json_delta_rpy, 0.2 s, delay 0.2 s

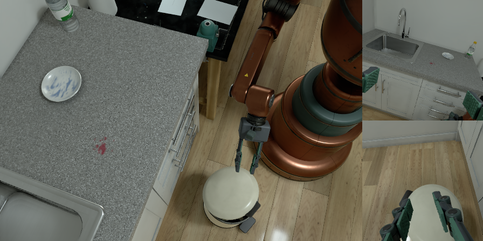R 450 -279 674, 68 9 -72, 20 -98 6, 40. L 624 10 1321, 12 -93 -35, -99 -11 -4, 138. Camera 754 -343 1747, -34 -19 -92, -34 94 -6

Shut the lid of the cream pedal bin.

{"right": {"position": {"x": -0.1, "y": -0.7, "z": 0.4}, "rotation": {"roll": -0.1, "pitch": 0.1, "yaw": 0.0}, "grip": 0.71}, "left": {"position": {"x": -0.1, "y": 0.0, "z": 0.0}}}
